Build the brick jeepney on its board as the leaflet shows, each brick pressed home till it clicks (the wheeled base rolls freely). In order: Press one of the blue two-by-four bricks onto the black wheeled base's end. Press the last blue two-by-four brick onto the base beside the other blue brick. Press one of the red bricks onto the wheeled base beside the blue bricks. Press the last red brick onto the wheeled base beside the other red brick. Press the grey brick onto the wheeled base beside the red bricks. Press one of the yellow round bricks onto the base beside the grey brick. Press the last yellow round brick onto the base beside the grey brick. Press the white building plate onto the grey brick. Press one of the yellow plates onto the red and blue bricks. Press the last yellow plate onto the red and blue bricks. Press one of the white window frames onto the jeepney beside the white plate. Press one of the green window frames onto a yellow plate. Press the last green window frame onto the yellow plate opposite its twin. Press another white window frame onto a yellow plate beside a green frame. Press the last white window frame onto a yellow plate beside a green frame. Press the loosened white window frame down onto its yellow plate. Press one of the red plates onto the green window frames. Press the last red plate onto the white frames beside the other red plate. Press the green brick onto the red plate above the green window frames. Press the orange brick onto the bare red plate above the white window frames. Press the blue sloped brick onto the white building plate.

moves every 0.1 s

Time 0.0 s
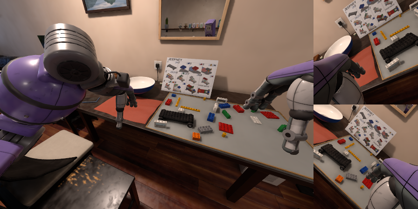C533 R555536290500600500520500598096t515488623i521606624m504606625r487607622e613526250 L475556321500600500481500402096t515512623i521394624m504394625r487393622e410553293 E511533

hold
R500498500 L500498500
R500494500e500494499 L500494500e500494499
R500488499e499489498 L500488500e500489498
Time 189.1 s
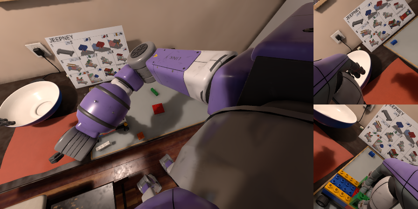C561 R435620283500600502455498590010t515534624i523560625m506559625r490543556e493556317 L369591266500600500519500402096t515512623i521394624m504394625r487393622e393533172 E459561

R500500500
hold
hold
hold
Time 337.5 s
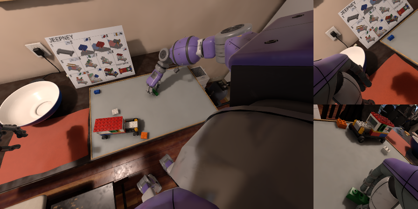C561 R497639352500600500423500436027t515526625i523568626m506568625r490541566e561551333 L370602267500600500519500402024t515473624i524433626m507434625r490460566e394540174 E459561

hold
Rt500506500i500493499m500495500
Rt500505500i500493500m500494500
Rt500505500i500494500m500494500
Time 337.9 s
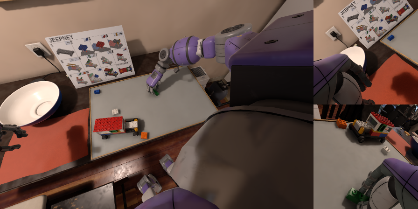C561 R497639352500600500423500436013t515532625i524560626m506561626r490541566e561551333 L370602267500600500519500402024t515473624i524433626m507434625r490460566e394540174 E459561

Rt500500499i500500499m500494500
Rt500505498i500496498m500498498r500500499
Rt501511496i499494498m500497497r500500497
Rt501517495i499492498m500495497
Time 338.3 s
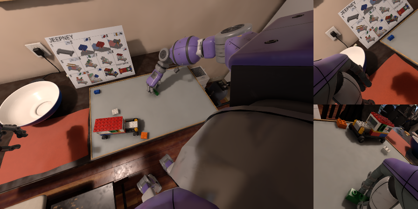C561 R497639352500600500423500436012t515533624i524558626m506560625r490541564e561551333 L370602267500600500519500402024t515473624i524433626m507434625r490460566e394540174 E459561

Rr500500497
R500497500r500500497
R500491500t502514496i498492497m499493497
R500485500r500500497
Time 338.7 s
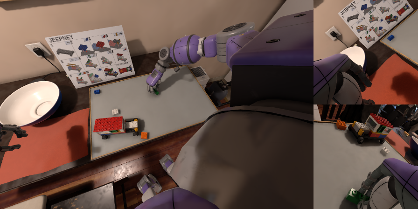C561 R497636352500600500423500436011t515533624i524558626m506560625r490541561e562550333 L370602267500600500519500402024t515473624i524433626m507434625r490460566e394540174 E459561

R500480500
R500483500m500494497r500501497
R500491500
R500498500
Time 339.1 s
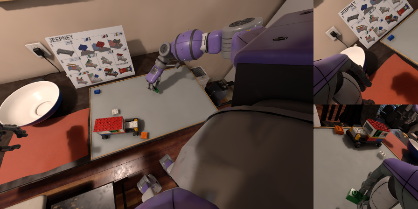C561 R497631352500600500423500436011t515533624i524558626m506560625r490542558e564547333 L370602267500600500519500402024t515473624i524433626m507434625r490460566e394540174 E459561

Rt502515495r500501498
hold
R496497493500502500500
R488492482500505500500e506491500
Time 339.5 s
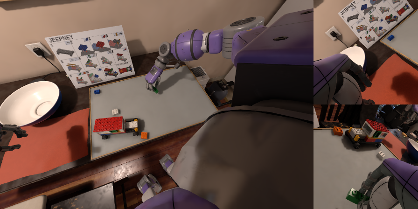C561 R495630350500600500422500438011t515533624i524558626m506560625r490542556e565547333 L370603267500600500519500402024t515473624i524433626m507434625r490460566e394540173 E459561

R481488471500509500500
R476484463500511500500
R473482457499513500500
R472481456499513500500
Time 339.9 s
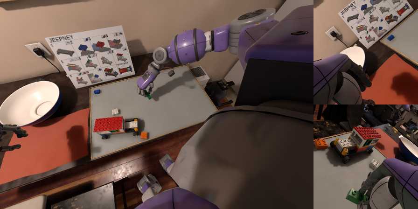C561 R485623334501600500413500451011t515533624i524558626m506560625r490542556e568542333 L370603267500600500519500402024t515473624i524433626m507434625r490460566e394540174 E459561

R472482456499514500500
R472481456499514501500e491492505
R472481456499514501500
R472483457499513500500
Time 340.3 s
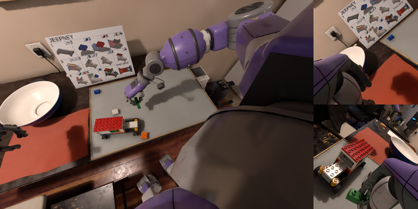C561 R473615315500600499405500469011t515533624i524558626m506560625r490542556e565539335 L370603267500600500519500402024t515473624i524433626m507434625r490460566e394540174 E459561

R472484456499513500500
R472485457499514500500
R474488461499513500500
R478492468499511501500
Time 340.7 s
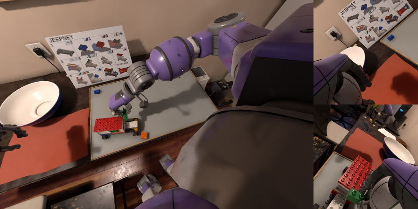C561 R462609298500600498401500487011t515533624i524558626m506560625r490542556e553546336 L370603267500600500519500402024t515473624i524433626m507434625r490460566e394540174 E459561

R483496474500509501500
R488502481500506500500
R493504488500504500500t503515495r500501500
R497503495
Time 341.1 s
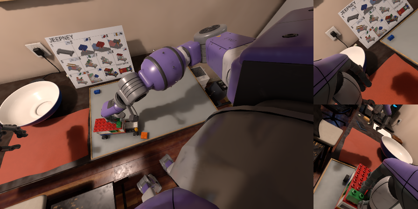C561 R457610291499600498400499496011t515533624i524559626m506560625r490543556e544552335 L370603267500600500519500402024t515473624i524433626m507434625r490460566e394540174 E459561

hold
hold
hold
hold
R500502500499498500500
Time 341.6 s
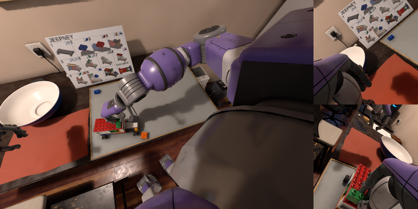C561 R457610291499600498400499495011t515534624i524559626m506560625r490543556e544553335 L370603267500600500519500402024t515473624i524433626m507434625r490460566e394540174 E459561

R500503501498497500500e500496501
R500504501e500496501
R500503501
R500502500
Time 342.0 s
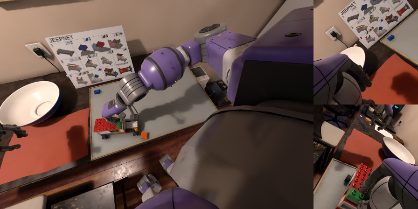C561 R457612291499600496400499493011t515534624i524559626m506560625r490543556e544552336 L370603267500600500519500402024t515473624i524433626m507434625r490460566e394540174 E459561

hold
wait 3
R500501500t503520493i498489496m499492497
R500502500t503521492i498488495m499491496
R499502500
